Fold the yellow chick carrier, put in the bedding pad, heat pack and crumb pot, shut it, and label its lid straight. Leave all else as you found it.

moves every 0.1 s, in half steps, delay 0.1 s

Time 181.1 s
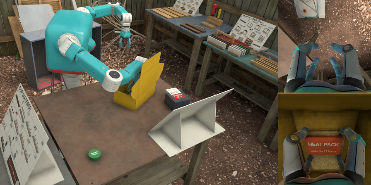C534 R521731598500600500525500403109t500440624i559500623m500563623r436500623e482677537 L491700708500600500425500566047t500530624i530500623m500470623r469500623e462650775

Rm500496501r506500501
hold
Rm500497500
Rm500497500
Rm500497500r501500500
R500492500
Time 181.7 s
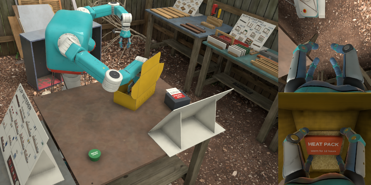C534 R521731598500600500525500403105t500441623i559500623m500559623r440500623e482677537 L491700708500600500425500566047t500530624i530500623m500470623r469500623e462650775

R500468500
R498438500m500501500
R496414502m500501500e510454497
R494404498500498502500
R483414479500494500500
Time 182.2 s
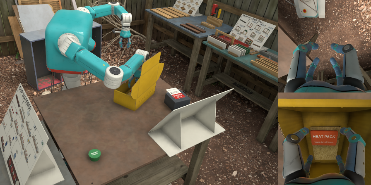C534 R521717598500600500525500403104t500441623i559500623m500559623r441500623e483671537 L491700708500600500425500566047t500530624i530500623m500470623r469500623e462649775

R465436456500486500500m500499500r501500500
R445462426500478500500t500505500i493500501m500493501r507500501
R430486405500472500500t500502500i498500500m500498500r502500500
R423498395500470502500t500504500i495500500m500495500r505500500
R423500395500470502500t500500499i501500499m500501499r499500499
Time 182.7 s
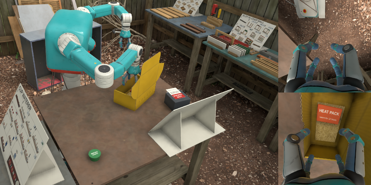C534 R508705580500600500542500409098t500444623i555500624m500555624r444500624e473661522 L491700708500600500425500566047t500530624i530500623m500470623r469500623e462649775

R423500393500470500500t500502500i496500500m500495500r505500500
R425500393500470500500t500499500i501500500m500501500r499500500
R431502393500470500500m500502500
R443506394500472500500t500499500m500502500r498500500
R465512391500478500500t500501500
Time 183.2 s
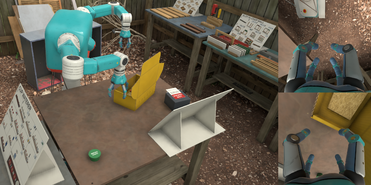C534 R488707551500600500566500425097t500445623i554500624m500555623r446500623e440642503 L491700708500600500425500566047t500530624i530500623m500470623r469500623e462649775

R487520389498486500500m500499500r501500500
R511528389498490500500i499500500
R527534388i501500500m500500499r500500499
R526532385500492500500t500505500i495500500m500494500r506500500
R512526385500486500500t500502500i498500500m500499500r501500500
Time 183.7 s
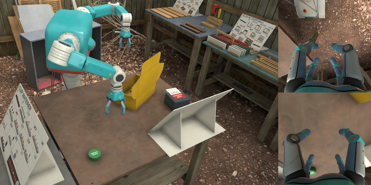C534 R489713524500600500573500432095t500446623i555500624m500554623r446500623e427627504 L491700708500600500425500566047t500530624i530500623m500470623r469500623e462649775

R492514383498480500500t500503500i495500500m500494500r505500500
R476504382498474500500t500498500i501500500m500500501r500500501
R462496381498468500500t500499500i500500499m500501500r499500500
R452494381498464498500m500501500r499500500
R448492378498464498500t500501500
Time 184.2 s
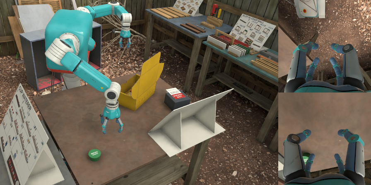C534 R484716489499600500587501451091t500447623i552500623m500551623r449500624e425626505 L491700708500600500425500566047t500530624i530500623m500470623r469500623e462649775

R448492378500464500500i498500500
R450492380500462500500t500506500i492500500m500493500r507500500
R453492389498464500500t500501500i499500501m500499500r501500500
R469494430498478500500i501500500m500501500
Ri503500500
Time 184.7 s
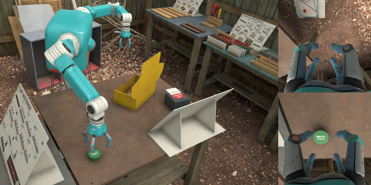C534 R472715458500600500598500480084t500450623i548500623m500548623r452500623e425628504 L491700708500600500425500566047t500530624i530500623m500470623r469500623e462649775

hold
hold
R498522502
R496546506
R496550506
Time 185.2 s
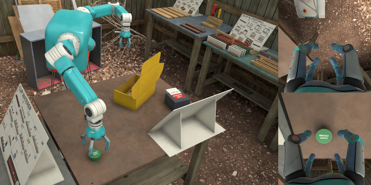C534 R471718458500600500598500482088t500449623i550500623m500550623r450500623e426630503 L491700708500600500425500566047t500530624i530500623m500470623r469500623e462649775

R496542504
R496536500
R498532500
R500530500
R500528502
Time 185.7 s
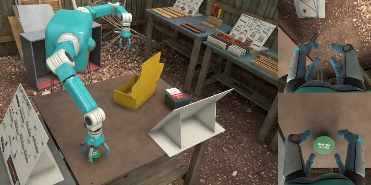C534 R470729458500600500598500482088t500449623i550500623m500550623r450500623e427637502 L491700708500600500425500566047t500530624i530500623m500470623r469500623e462649775

R498516500
R498504500
hold
Rt500505500i496500500m500496500r504500500
Rt500506500i495500500m500495500r505500500
Ri495500500
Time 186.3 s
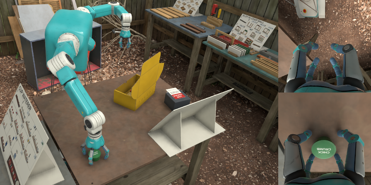C534 R470733458500600500598500482088t500449623i550500623m500550623r450500623e428639501 L491700708500600500425500566047t500530624i530500623m500470623r469500623e462649775

Rt500503500i495500500m500495500r505500500
Rt500504500i495500500m500495500r505500500
Rt500504500i495500500m500495500r505500500
Rt500505500i495500500m500495500r505500500
Rt500505500i495500500m500495500r505500500
Rt500505500i495500500m500495500r505500500
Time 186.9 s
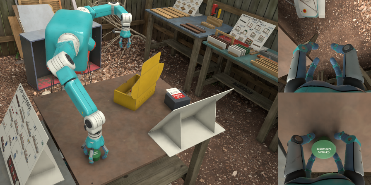C534 R470733458500600500598500482067t500460623i540500623m500540623r460500623e428639501 L491700708500600500425500566047t500530624i530500623m500470623r469500623e462649775

Rt500505500i495500500m500495500r505500500
Rt500505500i495500500m500495500r505500500
Rt500506500i495500500m500495500r506500500
Rt500506500i495500500m500495500r506500500
Rt500506500i495500500m500495500r506500500
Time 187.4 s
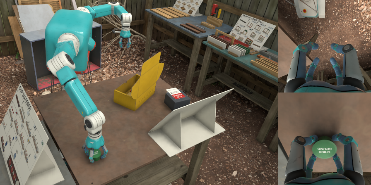C534 R470733458500600500598500482052t500468623i533500623m500534623r467500623e428639501 L491700708500600500425500566047t500530624i530500623m500470623r469500623e462649775

Rt500502499i499500499m500498499r502500499
Rt500506498i492500498m500492498r508500498
Rt500510496i486500496m500485495r515500495
Rt500513496i482500495m500482494r518500494
Rt500512496
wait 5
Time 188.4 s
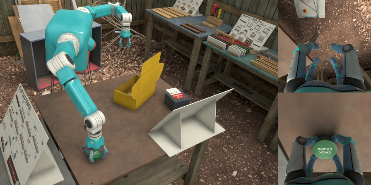C534 R470733458500600500598500482048t500470623i531500623m500532623r469500623e428639501 L491700708500600500425500566047t500530624i530500623m500470623r469500623e462649775

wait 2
R500470500
R502444504
R510442525500494500500
R521454549500486500500
R535470580500476500500
R545482605500470500500
